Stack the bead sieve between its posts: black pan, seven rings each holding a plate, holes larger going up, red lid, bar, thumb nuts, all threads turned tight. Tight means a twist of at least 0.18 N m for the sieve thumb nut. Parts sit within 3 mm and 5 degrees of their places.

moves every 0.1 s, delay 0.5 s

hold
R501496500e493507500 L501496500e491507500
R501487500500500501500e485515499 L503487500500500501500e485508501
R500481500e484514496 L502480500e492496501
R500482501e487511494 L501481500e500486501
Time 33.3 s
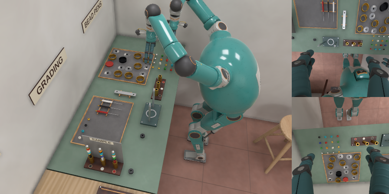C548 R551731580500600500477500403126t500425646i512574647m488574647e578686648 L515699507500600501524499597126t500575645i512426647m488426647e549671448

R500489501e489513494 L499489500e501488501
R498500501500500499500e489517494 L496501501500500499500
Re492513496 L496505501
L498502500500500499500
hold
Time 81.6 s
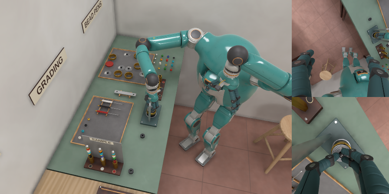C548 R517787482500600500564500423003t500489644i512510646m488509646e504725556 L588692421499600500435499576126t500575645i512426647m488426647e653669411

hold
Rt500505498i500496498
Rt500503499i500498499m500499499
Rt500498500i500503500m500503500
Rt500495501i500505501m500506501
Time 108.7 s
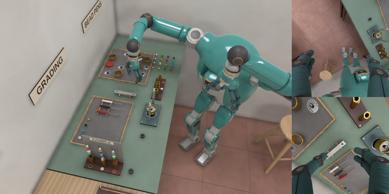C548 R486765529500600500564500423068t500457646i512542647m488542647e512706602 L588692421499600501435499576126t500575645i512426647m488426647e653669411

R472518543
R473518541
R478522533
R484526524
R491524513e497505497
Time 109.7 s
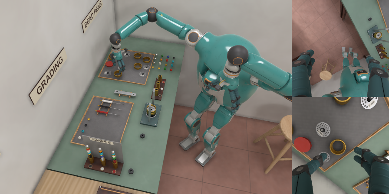C548 R459786571500600500564500423068t500457646i512542647m488542647e518707612 L588692421499600500435499576126t500575645i512426647m488426647e653669411

hold
R500500500
hold
hold
R500511500
R500522500
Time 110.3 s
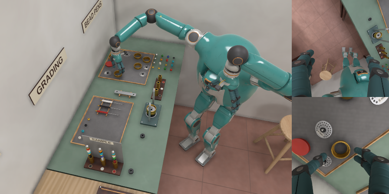C548 R459790571500600500564500423068t500457646i512542647m488542647e517707612 L588692421499600500435499576126t500575645i512426647m488426647e653669411

R500523500
R500517500
R500509500
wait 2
Rt500504500i500496500m500496500
Rt500505500i500495500m500495500
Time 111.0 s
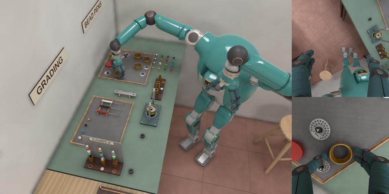C548 R459798571500600500564500423068t500457646i512542647m488542647e516710611 L588692421499600500435499576126t500575645i512426647m488426647e653669411

Ri500495500m500495500
Rt500505500i500495500m500495500
Rt500505500i500495500m500495500
Rt500509498i500493499m500493499
Rt500521495i500484497m500484497
Rt500530490i500477494m500478494
R500497500t500525493i500480496m500481496
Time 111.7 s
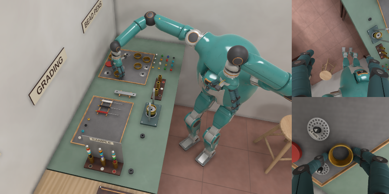C548 R459799571500600500564500423056t500463646i512536647m488536647e516711611 L588692421499600500435499576126t500575645i512426647m488426647e653669411

R501485499t500521494i500482496m500483496
R503472496t500517496i500485497m500486497
R509464487t500515497i500487498m500488498
R516463475t500513497i500489498m500489498
R522469466m500490498
R526476461t500512498
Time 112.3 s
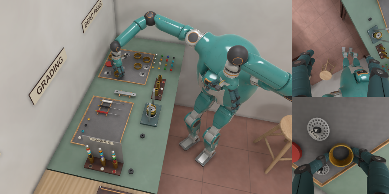C548 R459798571500600500564500423051t500466645i512535647m488534646e516710611 L588692421499600500435499576126t500575645i512426647m488426647e653669411

R527480459m500491499
R527480459
R527480459e492501486
R527481459e490501482
R527480458
